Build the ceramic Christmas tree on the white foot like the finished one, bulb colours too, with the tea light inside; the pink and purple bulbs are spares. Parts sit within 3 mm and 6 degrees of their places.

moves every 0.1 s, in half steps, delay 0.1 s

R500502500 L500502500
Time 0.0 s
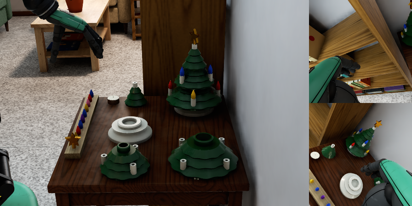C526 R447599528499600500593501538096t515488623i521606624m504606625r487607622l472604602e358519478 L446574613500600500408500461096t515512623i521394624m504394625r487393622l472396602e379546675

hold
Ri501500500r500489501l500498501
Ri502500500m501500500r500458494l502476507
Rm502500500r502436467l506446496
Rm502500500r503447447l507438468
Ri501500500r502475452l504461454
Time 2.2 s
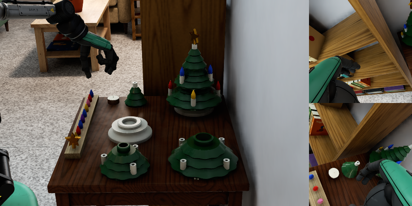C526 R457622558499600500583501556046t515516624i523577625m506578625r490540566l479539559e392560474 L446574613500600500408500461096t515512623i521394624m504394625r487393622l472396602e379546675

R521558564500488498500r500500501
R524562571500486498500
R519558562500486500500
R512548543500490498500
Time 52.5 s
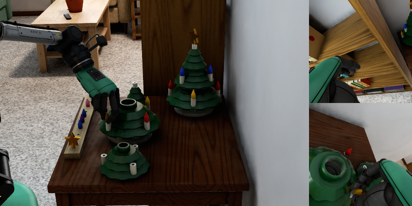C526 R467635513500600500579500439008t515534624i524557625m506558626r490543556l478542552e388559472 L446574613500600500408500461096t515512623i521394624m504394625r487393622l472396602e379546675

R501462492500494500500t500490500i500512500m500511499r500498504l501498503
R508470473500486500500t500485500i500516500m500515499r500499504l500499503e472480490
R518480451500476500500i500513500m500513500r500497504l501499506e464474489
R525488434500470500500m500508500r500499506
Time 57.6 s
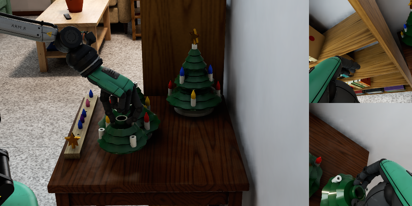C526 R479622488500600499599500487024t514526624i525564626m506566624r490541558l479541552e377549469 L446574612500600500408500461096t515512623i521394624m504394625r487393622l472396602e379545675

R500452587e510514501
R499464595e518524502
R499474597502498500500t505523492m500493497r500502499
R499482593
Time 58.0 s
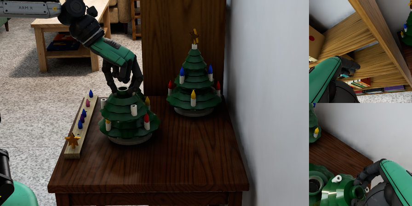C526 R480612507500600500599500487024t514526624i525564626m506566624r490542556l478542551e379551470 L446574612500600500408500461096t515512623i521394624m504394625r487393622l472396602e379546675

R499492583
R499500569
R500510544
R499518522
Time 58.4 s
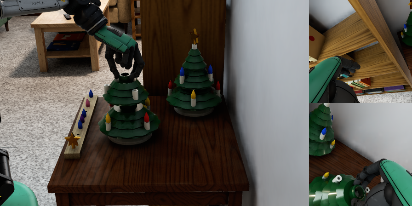C526 R480610523500600500599500488024t515527624i525564626m506566624r490543556l478542551e387557472 L446574613500600500408500461096t515512623i521394624m504394625r487393622l472396602e379546675

R499514508
Rt505523493i496484494
hold
hold
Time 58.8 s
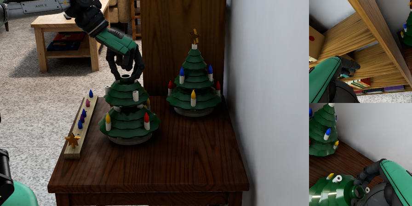C526 R480613525500600500599500488024t515526624i524564626m506566624r490543556l478542551e389559473 L446574612500600500408500461096t515512623i521394624m504394625r487393622l472396602e379546675

R502506500500506500500
R504512499500512498500
R502516500500510500500
R500516500500504500500
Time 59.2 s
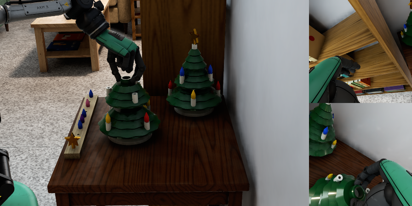C526 R480614525500600500599500483024t516526624i524565626m506566623r490543556l478542551e390559473 L446574613500600500408500461096t515512623i521394624m504394625r487393622l472396602e379546675

R500516500
R498514500
R500514500
R500512500
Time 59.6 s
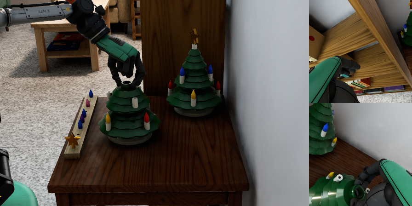C526 R480617525500600500598500482024t516526624i524565626m506566623r490543556l478542551e391560473 L446574613500600500408500461096t515512623i521394624m504394625r487393622l472396602e379546675

R498508500
R498504500
hold
hold
R500502500t502518495i498488496m500495498
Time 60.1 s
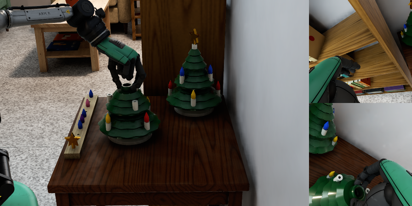C526 R480619525500600500598500482024t516526624i524565626m506566623r490543556l478542551e391560473 L446574613500600500408500461096t515512623i521394624m504394625r487393622l472396602e379546675

Rt501506499i499496499m500498500
Rt500499500i500501500m500501500
R498500500t500499500i500501500
R498490500t500499500i500502500m500502500
R496480501t500498500i500502500m500502500
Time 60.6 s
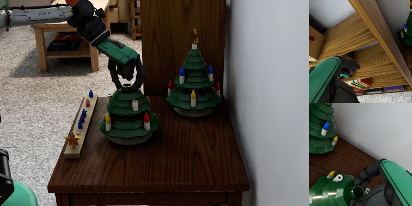C526 R480619525500600500598500482028t516524624i524567626m506567624r490543556l478542551e391560474 L446574613500600500408500461096t515512623i521394624m504394625r487393622l472396602e379546675

R488470502500492500500t500495500i500506500m500506501r500499501l500499501
R474466502500484500500t500496500i500507500m500505501r500499502
R450478501500476500500i500505499m500503501r500498506l500499504
R427498500500468500500r500499504l501497505
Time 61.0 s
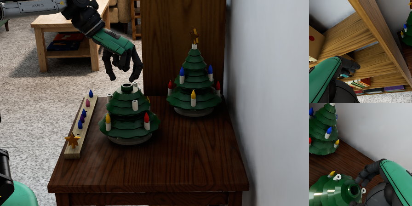C526 R476612525501600500599499490037t515520624i524573626m506572625r490542557l478541551e388557472 L446574613500600500408500461096t515512623i521394624m504394625r487393622l472396602e379546675

R417514501498464500500m500501500r500498507l501499506
R415524501498464502500m500501500r500499505
R420536503500464502500i500499500r500499504l500501503e435460495
R424546502502464502500r500500502l500500502
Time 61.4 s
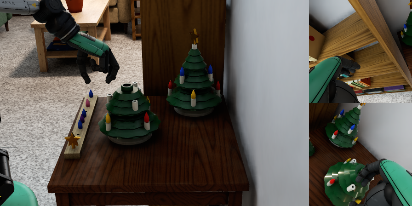C526 R459615525500600499599500516039t515520624i524574625m506573625r490540565l479539558e373545469 L446574613500600500408500461096t515512623i521394624m504394625r487393622l472396602e379546675

R434558501502464502500
R446568501500464500500
R466572501500468500500
R480570501500472500500
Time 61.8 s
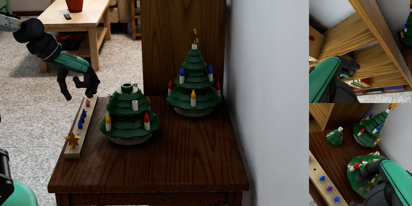C526 R446627526501600500591499541038t515520624i524573625m506573625r490540566l478539559e365540469 L446574613500600500408500461096t515512623i521394624m504394625r487393622l472396602e379546675

R490556499500478500500
R496536501500486500500
R498518500
hold
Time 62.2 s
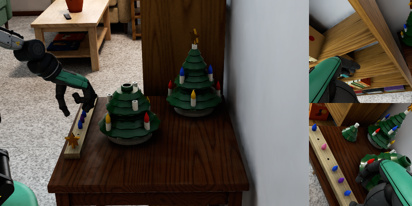C526 R444637526500600500584500554038t515520624i524573625m506573625r490540566l478539559e369541469 L446574612500600500408500461096t515512623i521394624m504394625r487393622l472396602e379546675

hold
R500502502
Rt500502500i500498500m500498500
R503504504t500505500i500496500m500496500
R503508508498500502500i500496500
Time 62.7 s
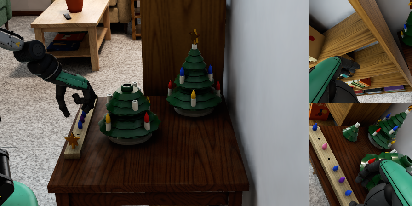C526 R444637526500600500585500553037t516520624i524572625m506573625r490540566l478539559e369541469 L446574613500600500408500461096t515512623i521394624m504394625r487393622l472396602e379546675

R503516508t499504500i500496500m500496500
R503526506t499503500i500496500m500496500
R501534504t500503500
R500536502i500499500m500499500
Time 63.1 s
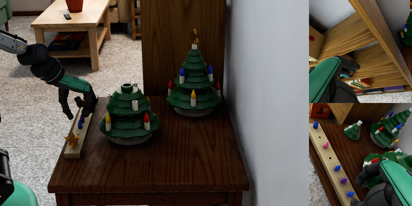C526 R445641527499600499584501554027t515525624i524567625m506567625r490540566l478539559e372544469 L446574613500600500408500461096t515512623i521394624m504394625r487393622l472396602e379546675

R500532500t501511498i499495499m500496499r500500498l501500498
R500526500t500501500i500500501m500500501r500500501l501500500
R498520500t500506498i500496499m500496499r500500499l500500499
R498514500t499496501i501502501m500501501r500500501l500500501
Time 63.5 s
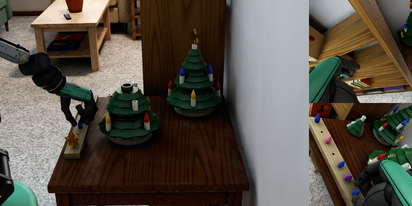C526 R445647527499600499584501554018t516531623i523564625m506565625r490540565l479539559e375548469 L446574613500600500408500461096t515512623i521394624m504394625r487393622l472396602e379546675

R500508500l500500501
hold
Ri500501500
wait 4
R498502502
hold
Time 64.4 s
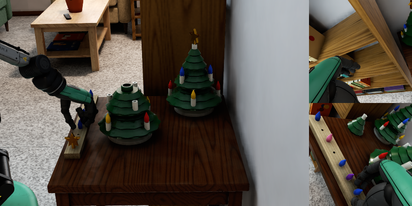C526 R445648527499600499584501554022t515528624i524566626m506566625r490540566l479539560e375549469 L446574613500600500408500461096t515512623i521394624m504394625r487393622l472396602e379546675

hold
hold
Rt500505500i500494500m500495500
hold
Ri500494500m500494500
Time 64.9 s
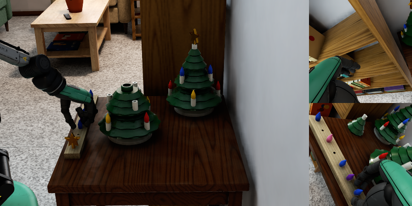C526 R445648527499600499584501554018t515530624i524563626m506563626r490540566l479539560e375549469 L446574613500600500408500461096t515512623i521394624m504394625r487393622l472396602e379546675

Rt500504500i500494500m500494500
Rt500504500i500494500m500494500
Rt500504500i500494500m500494500
Rt500499500i499494499m500499499
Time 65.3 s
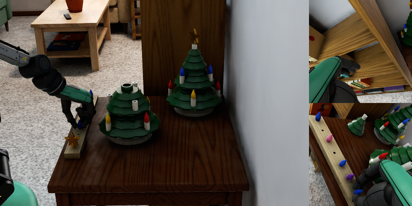C526 R445648527499600499584501554007t515535624i524556626m506557626r490540566l479539560e375549469 L446574613500600500408500461096t515512623i521394624m504394625r487393622l472396602e379546675

Rt500504499i499498499m500497498
Rt501509497i499497498m500496497r500500497l500500498
Ri499499499l501500497
R500498500t501509497i499497499m499495498r500500497
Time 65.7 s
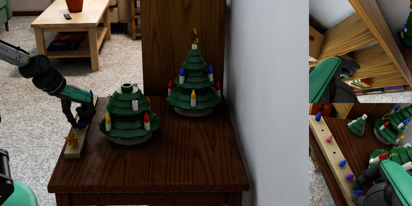C526 R445648527499600499584501554005t515535624i524554625m507556625r490540565l479539559e375549469 L446574613500600500408500461096t515512623i521394624m504394625r487393622l472396602e379546675

R498486500r500500497l501501497
R500470498500502500500r500500497
R505450495500504500500t500507498l500500498
R516438484500506500500r500500497l500500498e470462502
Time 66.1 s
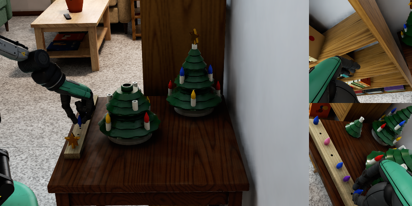C526 R445643527499600499585501553004t515536624i524554625m506556625r490540561l479540555e374547469 L446574613500600500408500461096t515512623i521394624m504394625r487393622l472396602e379546675

R532432465500508500500e470460504
R546436451500508500500e478468505
R559444442500508500500r500501498l500501498e490486501
R569452446502508500500
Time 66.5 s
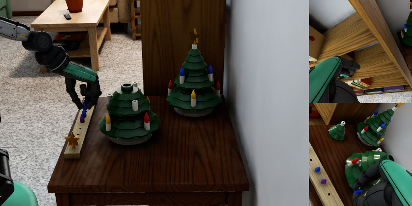C526 R453629519499600499588501548004t515536624i524554625m506556625r490540559l479540553e369540470 L446574613500600500408500461096t515512623i521394624m504394625r487393622l472396602e379546675

R579454461502508498500
R584456480500508498500t500509497i499496498r499501499l500501499
R589456498500508500500t500510497m500494498
R584462511500508500500t500509498m500495498r499501499
